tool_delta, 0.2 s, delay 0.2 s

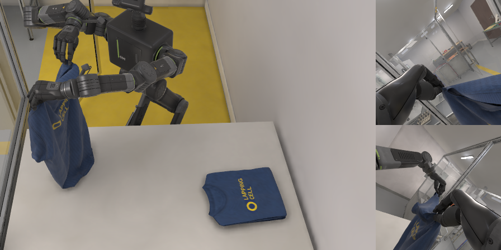R -378 1054 1193, -8 79 -61, -11 -61 -78, 1, tips 13 38 125, 21 52 126, 4 55 126, -11 44 120, -28 49 109. L -444 1053 972, -53 85 1, 85 53 -2, 0, tips 13 -46 123, 22 -50 125, 5 -49 125, -13 -47 122, -28 -49 109. Base. Camera 2465, 6 76 65, 100 -8 0

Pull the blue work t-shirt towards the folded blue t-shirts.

R472515492497504495499t507538481i497478490m501490495r500499499l500501500 L495485492507491488500t507471484i496520490m500508496r500500500l500500500 B500500500
